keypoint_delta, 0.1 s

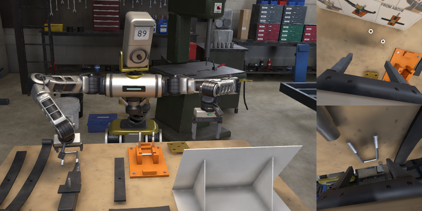R -390 660 1240, -14 76 63, -98 0 -21, 96. L 223 538 1168, 0 100 0, -99 0 -13, 94. Base. Camera 720, 1 33 94, 100 -3 0

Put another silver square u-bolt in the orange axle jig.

R500506500501500499501501499 L500500500 B500500500
